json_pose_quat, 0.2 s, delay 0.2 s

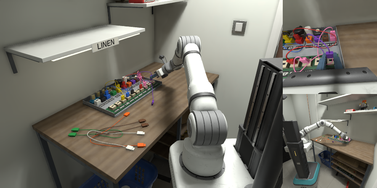R 198 -789 75, 65 -49 -58, -60 -80 0, 21. Base. Camera 268 553 651, 1 -88 -47, -100 1 -4
{"arm": {"position": [0.198, -0.789, 0.075], "rotation": [0.144, 0.843, -0.285, 0.432], "gripper": 0.021}, "base": [0.000, 0.000, 0.000]}

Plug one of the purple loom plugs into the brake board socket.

{"arm": {"position": [0.192, -0.789, 0.066], "rotation": [0.144, 0.844, -0.284, 0.432], "gripper": 0.000}}
